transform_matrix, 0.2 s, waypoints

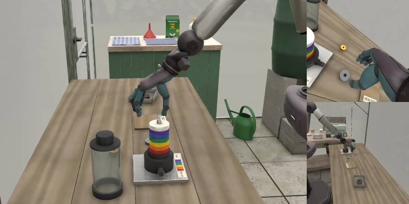R 560 51 108, 0 0 -100, 99 15 0, 60, tips 15 10 124, 21 84 125, 4 85 125, -12 85 122, -27 83 111. Base. Camera 424 1017 499, 13 -93 -35, -99 -13 0
matrix: -0.151 0.988 -0.002 0.560 0.988 0.151 0.003 0.051 0.003 -0.001 -1.000 0.108; gripper: 0.060; thumb: 0.015 0.010 0.124; index: 0.021 0.084 0.125; middle: 0.004 0.085 0.125; ring: -0.012 0.085 0.122; little: -0.027 0.083 0.111
base: 0.000 0.000 0.000

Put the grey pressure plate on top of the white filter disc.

matrix: -0.117 0.993 -0.003 0.560 0.993 0.117 0.002 0.051 0.003 -0.003 -1.000 0.055; thumb: 0.015 0.009 0.124; index: 0.021 0.085 0.125; middle: 0.004 0.084 0.126; little: -0.028 0.087 0.109
